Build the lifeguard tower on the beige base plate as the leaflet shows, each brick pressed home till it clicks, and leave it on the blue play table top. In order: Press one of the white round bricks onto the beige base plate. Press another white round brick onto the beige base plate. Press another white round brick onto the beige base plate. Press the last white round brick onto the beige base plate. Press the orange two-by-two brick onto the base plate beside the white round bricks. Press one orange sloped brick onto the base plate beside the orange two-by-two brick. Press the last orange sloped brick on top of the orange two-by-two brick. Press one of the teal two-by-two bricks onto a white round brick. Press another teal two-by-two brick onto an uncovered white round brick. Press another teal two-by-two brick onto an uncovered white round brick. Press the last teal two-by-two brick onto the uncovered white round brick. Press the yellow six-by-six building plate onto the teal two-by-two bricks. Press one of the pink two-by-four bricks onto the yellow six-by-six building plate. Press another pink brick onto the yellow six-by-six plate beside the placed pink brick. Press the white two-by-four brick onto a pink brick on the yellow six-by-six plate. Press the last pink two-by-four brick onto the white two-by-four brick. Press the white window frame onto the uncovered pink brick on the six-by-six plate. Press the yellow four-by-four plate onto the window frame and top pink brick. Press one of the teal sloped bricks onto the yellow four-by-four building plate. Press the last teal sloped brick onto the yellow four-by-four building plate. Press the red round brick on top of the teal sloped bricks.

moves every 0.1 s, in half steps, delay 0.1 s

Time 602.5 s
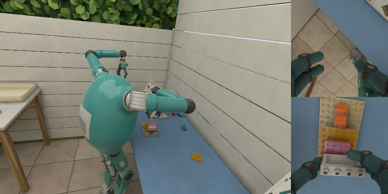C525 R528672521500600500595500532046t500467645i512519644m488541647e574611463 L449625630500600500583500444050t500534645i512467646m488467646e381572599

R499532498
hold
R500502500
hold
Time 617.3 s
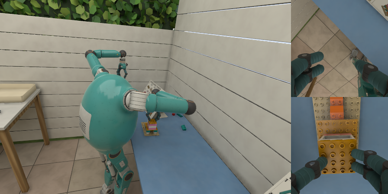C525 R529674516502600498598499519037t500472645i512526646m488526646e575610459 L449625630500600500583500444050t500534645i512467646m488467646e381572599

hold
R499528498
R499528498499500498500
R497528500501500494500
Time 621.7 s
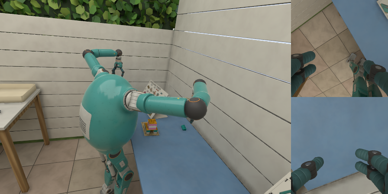C525 R585629458499600500511501599050t500466645i512533646m488533646e556575391 L437625639500600500593500463077t500547645i512454646m488454647e377570596

R551476447500468500500
R537482459499476498500
R521492478499486498500
hold
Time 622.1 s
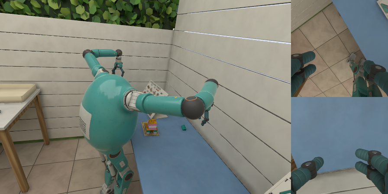C525 R595625447499600500489500599050t500466645i512533646m488533646e552572387 L437625639500600500593500463077t500547645i512454646m488454647e377570596

hold
hold
hold
B499501497
B498503491
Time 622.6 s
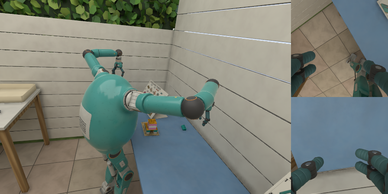C525 R595625447499600500488500599050t500466645i512533646m488533646e551572387 L437625639500600500593500463077t500547645i512454646m488454647e377570596

B498505484
B497507478
B495509472
B494511466
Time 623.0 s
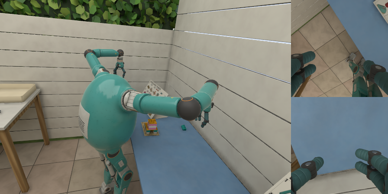C525 R592625442499600500493500600050t500466645i512533646m488533646e545572384 L442625641500600500591500459077t500547645i512454646m488454647e380570600

B493513460
B492515454
B492517448
B491519443
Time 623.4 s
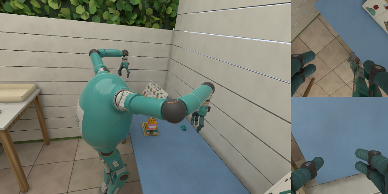C525 R580625429499600500504500600050t500466645i512533646m488533646e527572377 L455625644500600500586500448077t500547645i512454646m488454647e388570610

B490520439
B490522434
B489523430
B489524427
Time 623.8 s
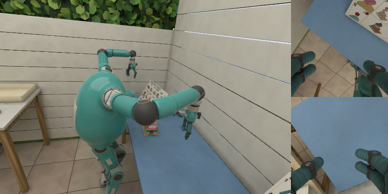C525 R559625412499600500522500597050t500466645i512533646m488533646e498572370 L475625646500600500575500434077t500547645i512454646m488454647e404570625

B488525424
B488527420
B488528418
B488528416
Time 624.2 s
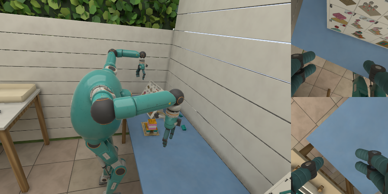C525 R530625396499600500544500590050t500466645i512533646m488533646e461572369 L501625643500600500558500418077t500547645i512454646m488454647e426570639

B487528415
B487528415
B487529413
B487529413
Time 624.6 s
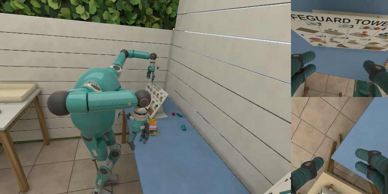C525 R494625387499600500565500576050t500466645i512533646m488533646e420572378 L528625633500600500536500407077t500547645i512454646m488454647e455570648

B487528414
B487528417
B488527418
B488527419
